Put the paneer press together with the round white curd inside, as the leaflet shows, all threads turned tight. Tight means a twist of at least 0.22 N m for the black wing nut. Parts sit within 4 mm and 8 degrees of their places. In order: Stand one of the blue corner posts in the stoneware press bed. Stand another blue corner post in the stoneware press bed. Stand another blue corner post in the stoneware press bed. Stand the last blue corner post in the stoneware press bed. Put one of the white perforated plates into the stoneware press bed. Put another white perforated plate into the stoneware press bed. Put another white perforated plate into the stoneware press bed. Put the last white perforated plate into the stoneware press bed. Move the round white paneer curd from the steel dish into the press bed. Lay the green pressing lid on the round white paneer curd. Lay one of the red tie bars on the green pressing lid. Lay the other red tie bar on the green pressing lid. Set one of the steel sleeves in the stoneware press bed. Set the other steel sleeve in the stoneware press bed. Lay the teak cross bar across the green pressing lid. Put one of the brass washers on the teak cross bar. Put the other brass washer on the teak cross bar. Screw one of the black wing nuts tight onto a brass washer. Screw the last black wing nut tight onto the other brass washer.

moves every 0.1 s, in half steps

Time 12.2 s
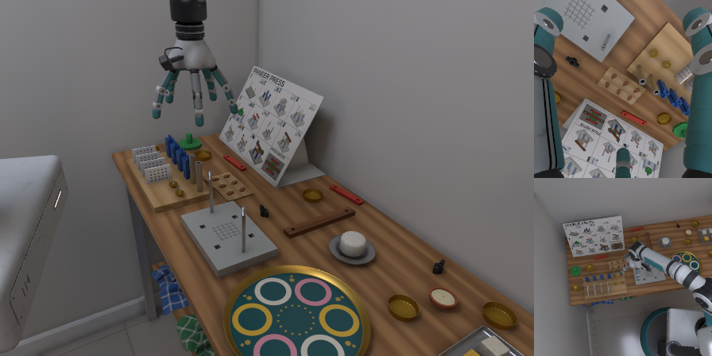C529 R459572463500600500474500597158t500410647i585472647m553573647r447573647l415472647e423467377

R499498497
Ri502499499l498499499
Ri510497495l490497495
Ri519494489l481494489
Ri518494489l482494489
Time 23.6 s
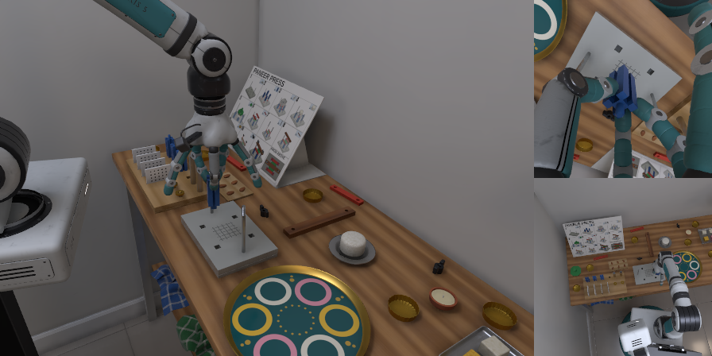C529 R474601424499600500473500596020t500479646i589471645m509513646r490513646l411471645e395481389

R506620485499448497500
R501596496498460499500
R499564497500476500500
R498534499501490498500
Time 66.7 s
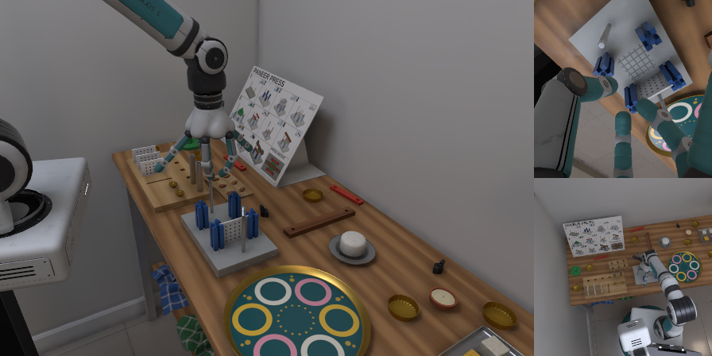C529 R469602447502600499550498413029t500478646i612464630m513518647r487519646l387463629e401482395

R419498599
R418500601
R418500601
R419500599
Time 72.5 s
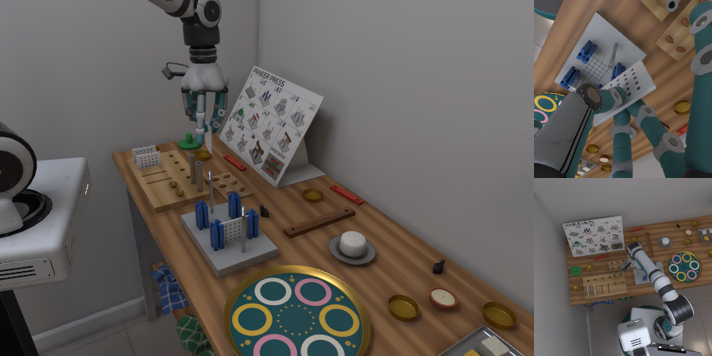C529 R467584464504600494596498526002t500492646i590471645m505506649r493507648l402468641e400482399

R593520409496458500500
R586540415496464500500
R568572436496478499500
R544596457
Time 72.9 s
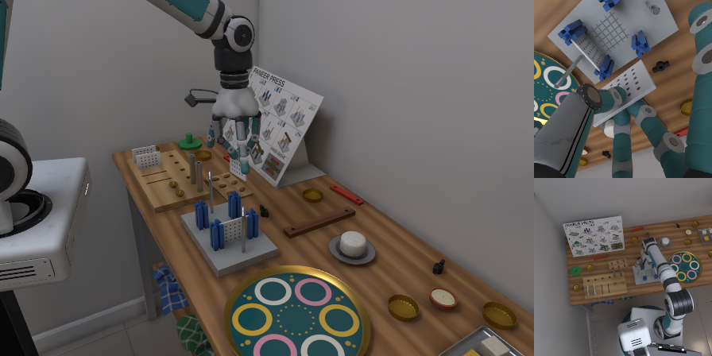C529 R486596446504600493586500550002t500492646i590471645m505506649r493507648l402468641e408484400

R519586477
R505560491
R499530497501500498500
R496510499
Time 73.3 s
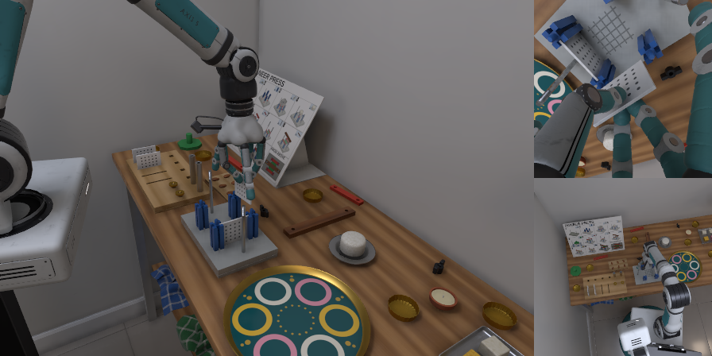C529 R488607445505600493586500550002t500492646i590471645m505506649r493507648l402468641e415486403

hold
hold
R499502497507500498500
R498508495512502496500
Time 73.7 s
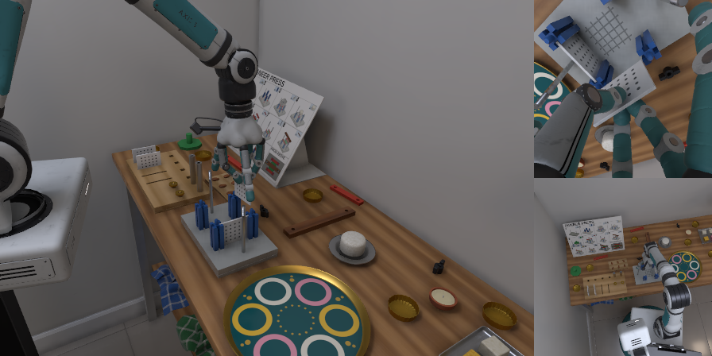C529 R488608445506600496586497550002t500492646i590471645m505506649r493507648l402468641e414486403

R496506494512504496500t500509495i499500500m491487491r508491493
R497504497510502497500
R499504497
R499506497
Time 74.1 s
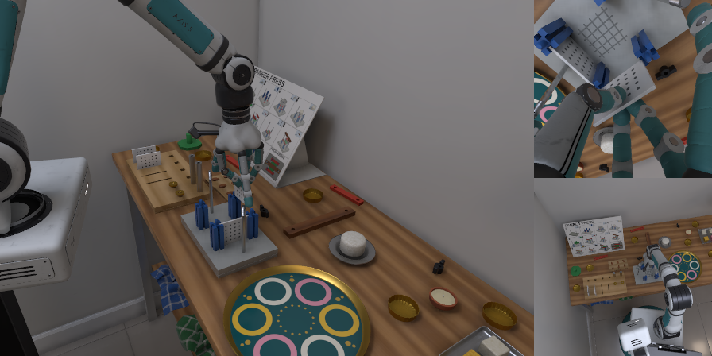C529 R487609444507600501587493549002t500491647i589471645m505506649r494507647l402468641e413485401

R499506497
R499506497
R498506499
R497504501
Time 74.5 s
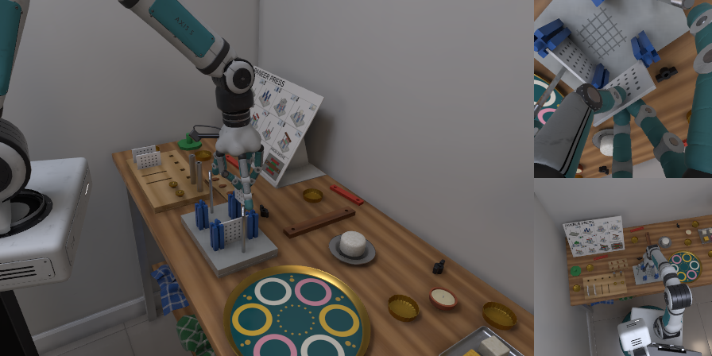C529 R487611445507600501587493549002t500491647i589471645m505506649r494507647l402468641e414486402

R496504500
R496504499
R500506496504500501500
R502508494507500505500
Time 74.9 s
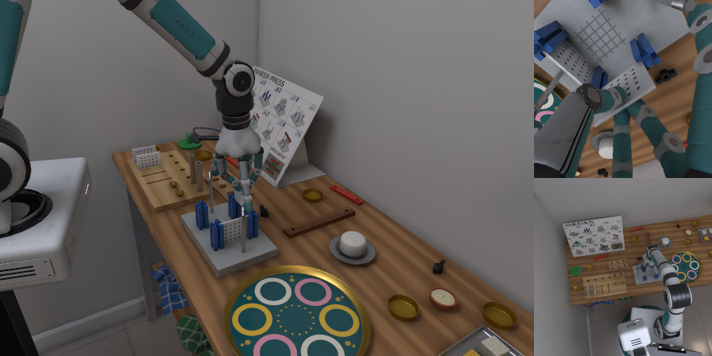C529 R487612445506600503587493549002t500491647i589471645m505506649r494507647l402468641e415486402

R504510491510502506500
R502510490510502506500
R501504492507500503500
hold
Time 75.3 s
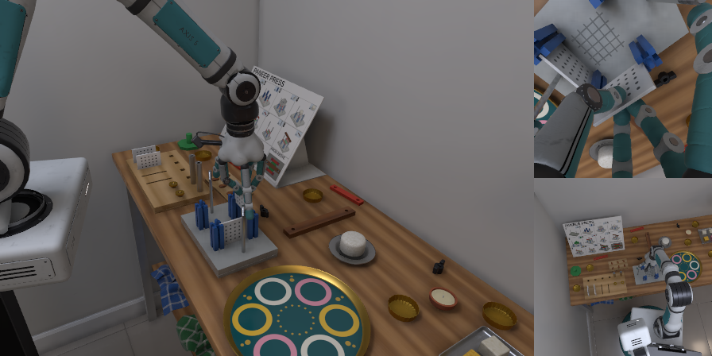C529 R488614444503600508587494548002t500491647i589471645m505506649r494507647l402468641e417487401

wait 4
R497498497m490487490
hold
R497496497
hold
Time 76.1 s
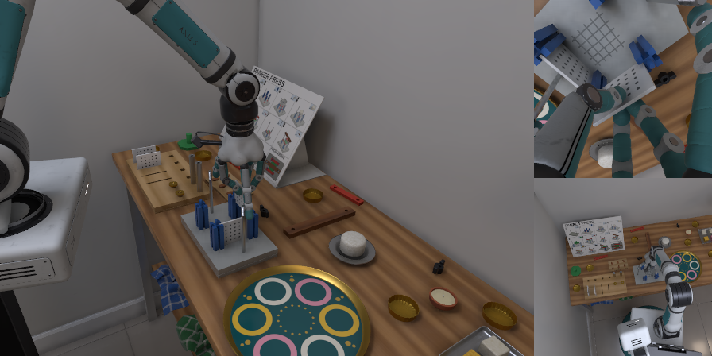C529 R488614444503600508587493548002t500491647i589471645m505506649r493507647l402468641e417487401

hold
R499512497
R499528497499500502500
R498544499
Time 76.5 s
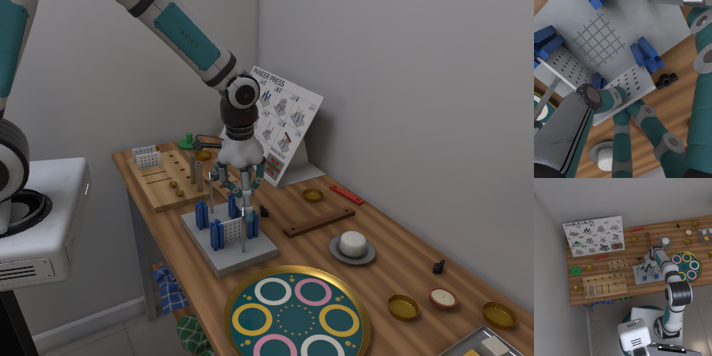C529 R488616444503600508587494548002t500491647i589471645m505506649r493507647l402469641e419487402

R500550500497500501500
R499542497
R499528497
R499512497
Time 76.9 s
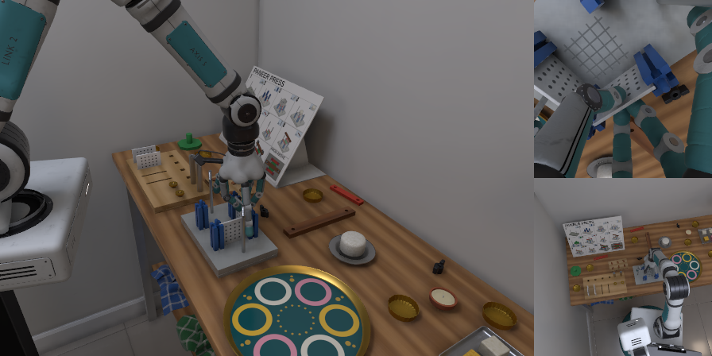C529 R488626444501600507587496549002t500491647i589471645m505506649r493507647l402468641e424490406

hold
hold
R499496497t500507496m493489493r506493495
Rt500502499m497496498r502498499l499500500
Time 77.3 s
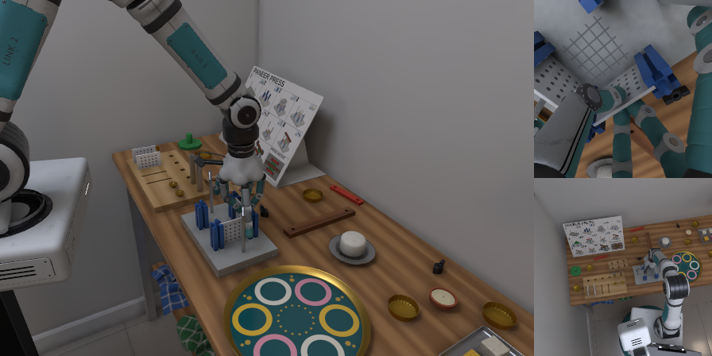C529 R488627444502600507587495548002t500491647i589471645m505506649r493507647l402468641e425491406

Rt500499500m500501499r500501500
Rm500501499r500501500
Rm500501498r500501499
Rt500499499m500501499r500501499l501500501
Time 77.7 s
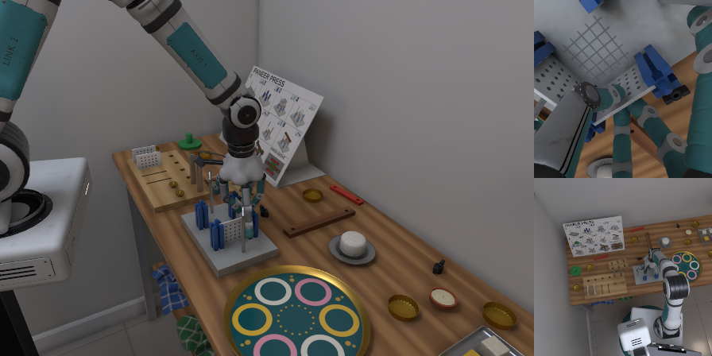C529 R488627444502600507587495549006t500490647i589471645m507508648r492508648l402468641e425491406

R499494497t500497499i502499499m502502499r498502499l500500501
R499490497t500493499i509497495m504506499r497504499l495498496
R499476497t500491500i513496492m505508499r496507500l493498495
R497458503t500490501i517495489m506509500r495508500l488496491
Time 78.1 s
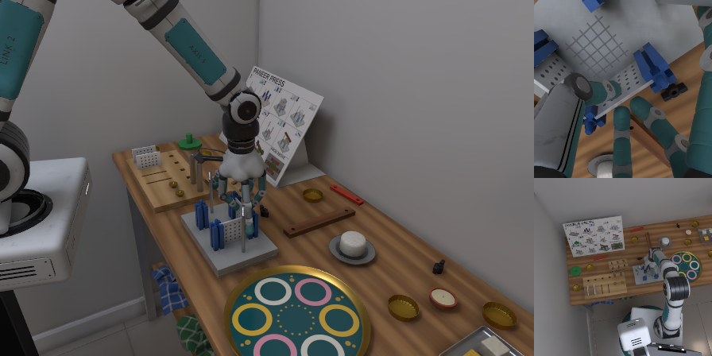C529 R488623444502600507587495548019t500482646i598468640m510513647r489513647l399467639e423490405

R492432531500496500500t500494501i514496490
R486418563i509497494m502504500r498504500
R469428591500514500500i505498497
R447452604499536502500i503499498l496499496
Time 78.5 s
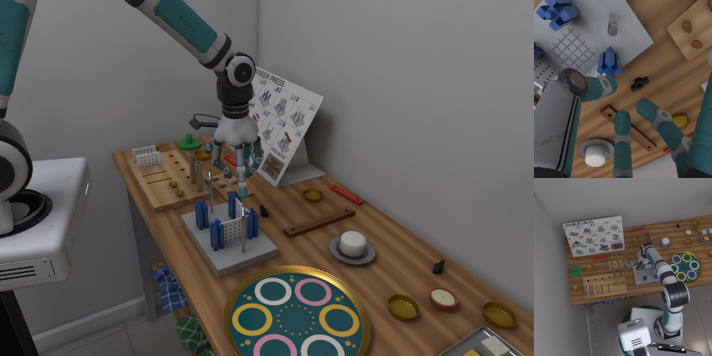C529 R483608459502600506590496543029t500477647i610464631m513518647r487518647l392465634e415487405

R429474606501550503500i503499497
R418486601501558503500l496499496
R408496593501562503500i504499496l494498494
R402504588503562503500i504499496
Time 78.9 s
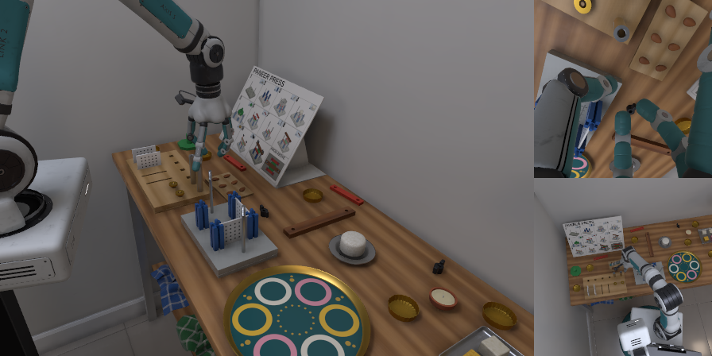C529 R467606478503600505600497506029t500477647i609465633m513518647r487518647l392465634e410487411

R399512585503560503500
R398518581500558504500l496498496
R397524578500558504500
R395528577500558504500
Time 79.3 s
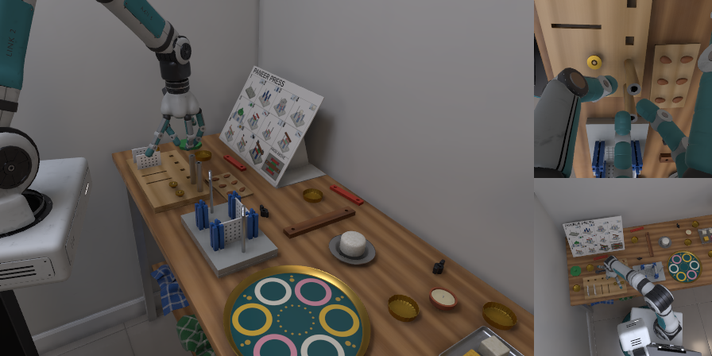C529 R442611499503600503591499458029t500477647i610465632m513518647r487518647l389464631e406489419

R396532576500558504500l497499497
R397536572499558504500
R398540570499558504500
R404542566500554504500
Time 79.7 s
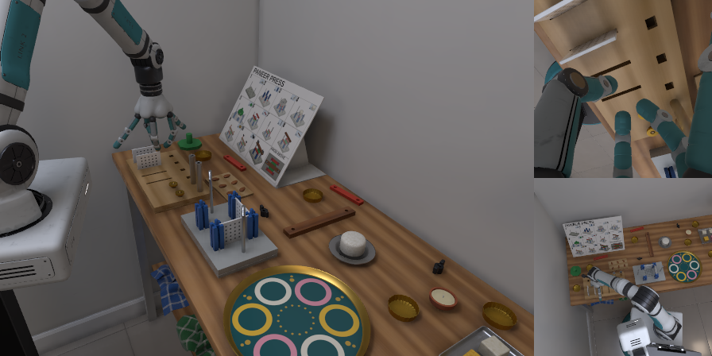C529 R419619515502600500565499424029t500477647i610465632m513518647r487518647l389464631e401494432

R427534549500542504500
R452524531501528503500
R478512513
R495502502502504501500
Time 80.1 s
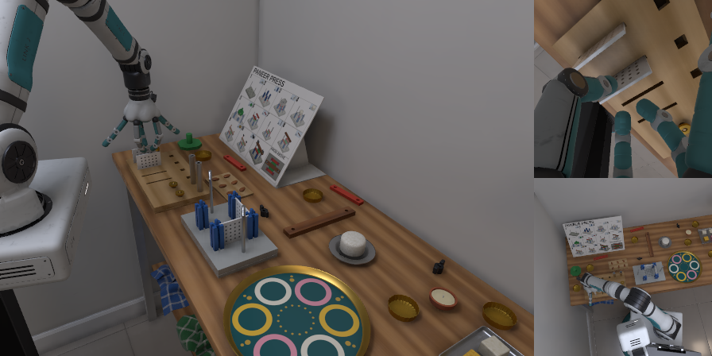C529 R410624521500600500551500414029t500477647i610465632m513518647r487518647l389464631e397499440

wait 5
R501498498
hold
hold
hold
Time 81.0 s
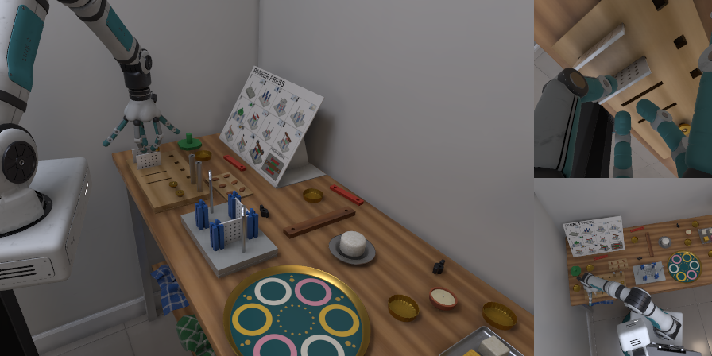C529 R410624521500600500550500414029t500477647i610465632m513518647r487518647l389464631e398499440

R501512498t500504500i503499497m498497500r502497500l498500498
R501524496t500506500m497496500r503496500
R501526496m497496500r503496500
R499522497t500506500m497495500r503496500
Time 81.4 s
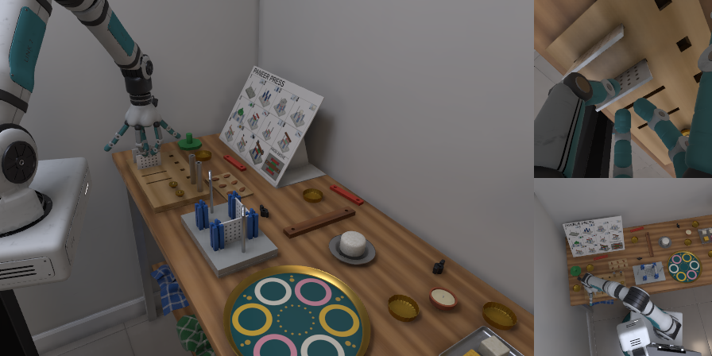C529 R411628521500600500550500414021t500482647i609465632m511515647r489515647l390465632e398501442

R499516497500500500500t500506500m497495500r503496500
R499512497t500506500m497495500r503496500
R501508498t500506500m496495500r504495500
R501506498t500506499m496495499r504495499
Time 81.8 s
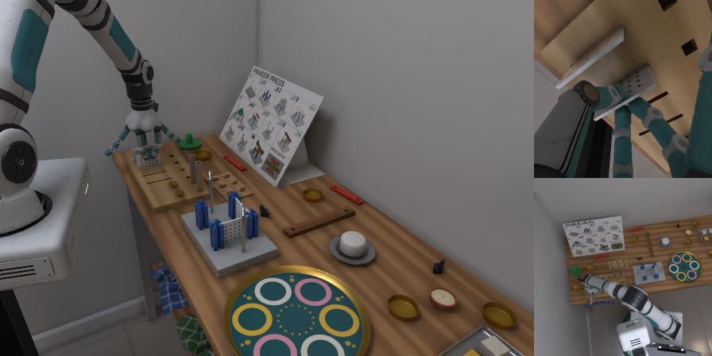C529 R411631520500600500550500414009t500489647i609465632m508510647r492511647l390465632e398502443

Rt500506499m496495499r504495499
R499500497t500501500m497496501r505494501
Rt500504498m497497498r503497498l498499498
Rt500508495i501500499m495494495r505494495l500499500
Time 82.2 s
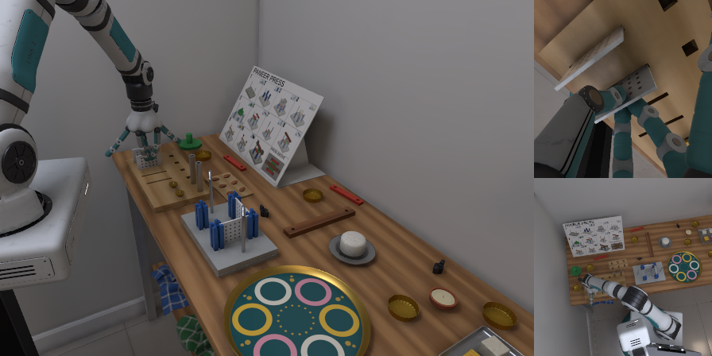C529 R411632520500600500550500414004t500491648i609465632m507508649r494508650l390465632e398502444

Rt500512492i497501502m493491491r507492491l503501503
Ri495501504r507491492l506502505
R501496498t500511494i495501504m493490493r507490493l507502506
R501480498i497501502l506502505
